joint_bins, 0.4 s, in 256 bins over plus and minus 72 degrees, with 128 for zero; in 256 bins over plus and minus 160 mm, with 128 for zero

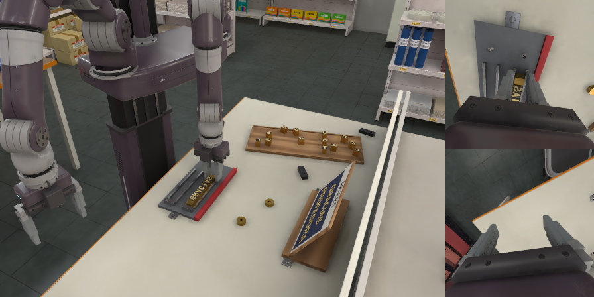R joints 55 38 26 90 0 26 -55, 293 -521 173, -1 1 -100, 0 100 1, 94. L joints -46 57 28 92 -1 3 -27, 295 -57 34, -1 1 -100, 96 27 0, 29. Torso joints 891. Base. Camera 945 -686 751, -57 59 -57, 73 69 -2

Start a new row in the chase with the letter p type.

128 128 128 128 128 128 128 255 128 126 128 129 128 129 128 79 128 128 128 128
